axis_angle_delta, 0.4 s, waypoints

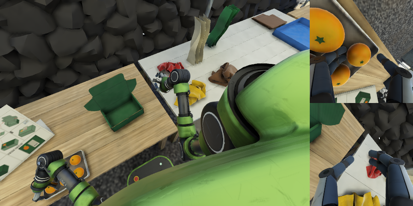R 556 -306 1020, 83 -3 -55, 43 -60 68, 34, tips 0 -26 146, 12 25 146, -12 25 147. L 312 495 836, -12 36 -92, -62 70 35, 73, tips 0 46 146, 12 -43 146, -12 -44 147. Base. Head -29 60. Camera 90 -34 1669, 43 -24 -87, -48 -88 0

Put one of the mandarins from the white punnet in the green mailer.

right position: 0.0 0.1 0.1; rotation: 0.03 -0.67 -0.74 0.3; gripper: 3.5; thumb: 0.0 0.0 0.0; index: 0.0 0.1 0.1; middle: 0.0 0.0 0.0
left position: -0.2 0.0 -0.4; rotation: 0.63 0.65 -0.43 0.4; gripper: 6.8; thumb: 0.0 -0.6 0.0; index: 0.0 0.6 0.1; middle: 0.0 0.6 0.0
base: 0.0 0.0 0.0
